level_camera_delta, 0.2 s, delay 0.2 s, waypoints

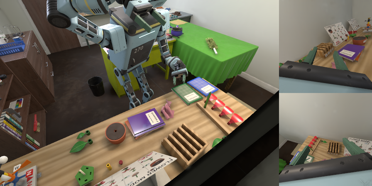R 61 168 570, 69 50 -53, -58 -6 -81, 110. L 259 590 714, -25 2 -97, -86 46 23, 54. Base. Camera 796, -3 69 72, 100 4 0

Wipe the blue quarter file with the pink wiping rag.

R500501500500500500500 L461573460544497503500
